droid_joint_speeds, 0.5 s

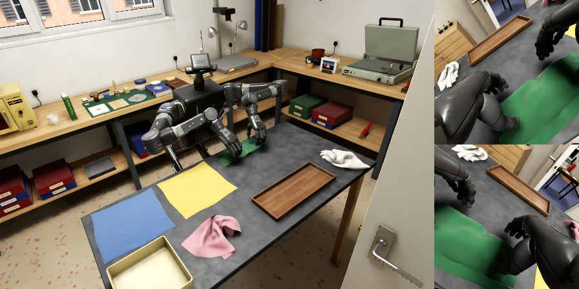R joints 100 43 -76 125 64 -82 76, 470 -77 62, -2 17 -99, 99 14 0, 68, tips 15 5 124, 22 88 126, 4 88 125, -13 89 122, -28 91 109. L joints 107 41 -85 125 66 -78 82, 466 64 59, -3 -17 -99, -99 13 0, 68, tips 15 -5 124, 21 -88 126, 4 -89 126, -13 -88 121, -27 -91 109. Torso joints 176. Base. Camera 1363 -757 823, -71 46 -54, 58 81 -8

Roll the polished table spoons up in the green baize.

[-0.04, 0.00, -0.02, 0.01, -0.05, 0.02, 0.01, 0.29, 0.000, 0.000, 0.000, 0.000, 0.000, 0.000, 0.000, 0.000, 0.000, 0.000, 0.000, 0.000, 0.000, 0.000, 0.000, -0.04, 0.01, -0.02, 0.01, -0.06, 0.02, 0.01, 0.29, 0.000, 0.000, 0.000, 0.000, 0.000, 0.000, 0.000, 0.000, 0.000, 0.000, 0.000, 0.000, 0.000, 0.000, 0.000, 0.000, 0.000, 0.000, 0.000]
